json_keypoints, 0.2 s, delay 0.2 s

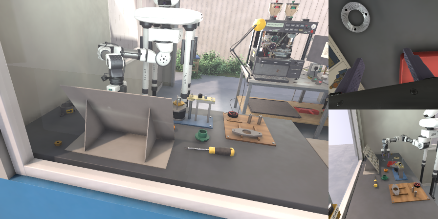R 708 -114 82, 0 0 -100, -99 12 0, 70. Base. Camera 1575 303 517, -89 -18 -43, -22 97 4
{"arm": {"points": [708.8, -114.3, 202.4, 753.1, -119.3, 82.2, 663.6, -108.8, 82.6]}, "base": [0.0, 0.0, 0.000]}

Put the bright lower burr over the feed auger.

{"arm": {"points": [739.8, -183.4, 170.6, 784.6, -190.5, 50.7, 695.7, -176.3, 50.4]}}
